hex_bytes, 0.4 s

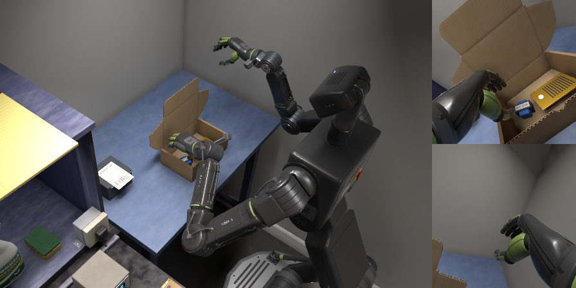R 95 956 1417, -66 69 30, -42 -67 61, 42, tips 15 17 125, 21 74 125, 4 74 125, -12 75 122, -28 74 109. L -21 1196 1131, -20 93 31, 66 36 -66, 56, tips 15 -11 124, 21 -82 126, 4 -82 126, -12 -82 121, -28 -85 110. Base. Camera 1294, 6 71 70, 100 -9 0

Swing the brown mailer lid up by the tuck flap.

B2872A8838D07BF768B298008447F48007DF7F48007F27F48008008028008008006076FB5608ECACA63FB3F80E7357E880087A7F48008617F48008508017F7860801800800800
